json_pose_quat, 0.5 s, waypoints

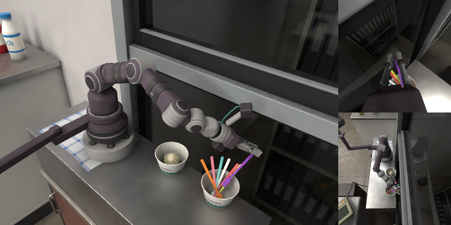R 432 122 167, 51 65 -57, 81 -59 6, 6. Camera 588 -374 609, -54 62 -58, 75 66 1
{"arm": {"position": [0.432, 0.122, 0.167], "rotation": [0.188, -0.782, -0.414, -0.426], "gripper": 0.006}}

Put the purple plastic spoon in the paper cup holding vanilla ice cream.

{"arm": {"position": [0.374, 0.072, 0.169], "rotation": [0.068, -0.929, -0.169, -0.322], "gripper": 0.000}}
